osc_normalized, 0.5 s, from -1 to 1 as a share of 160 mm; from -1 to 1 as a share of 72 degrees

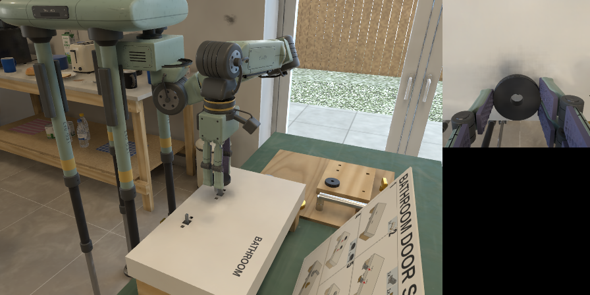R 501 -343 168, 0 0 -100, -14 -99 0, 47. Base. Camera 710 -949 529, -29 86 -42, 95 32 -1

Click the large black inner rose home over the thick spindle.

[0.008, -0.001, -0.074, 0.005, -0.004, -0.007, 0.42, 0.000, 0.000, 0.000]
